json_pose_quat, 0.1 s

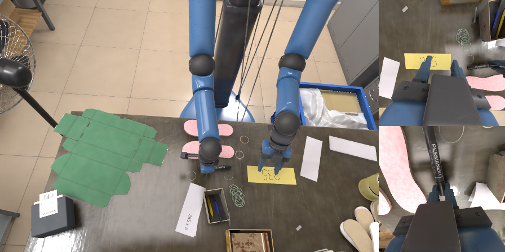R 576 -167 19, 0 0 -100, 99 10 0, 18. L 610 67 140, 38 -1 -93, -20 -98 -7, 50. Base. Camera 882 -271 973, -47 4 -88, -1 100 5
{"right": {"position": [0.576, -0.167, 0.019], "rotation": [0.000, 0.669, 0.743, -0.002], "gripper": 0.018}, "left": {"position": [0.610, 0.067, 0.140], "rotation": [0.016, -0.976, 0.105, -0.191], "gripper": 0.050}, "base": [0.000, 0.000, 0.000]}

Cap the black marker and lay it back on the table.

{"right": {"position": [0.575, -0.167, 0.019], "rotation": [0.000, 0.669, 0.743, -0.001], "gripper": 0.000}, "left": {"position": [0.611, 0.062, 0.141], "rotation": [0.012, -0.976, 0.106, -0.191]}}
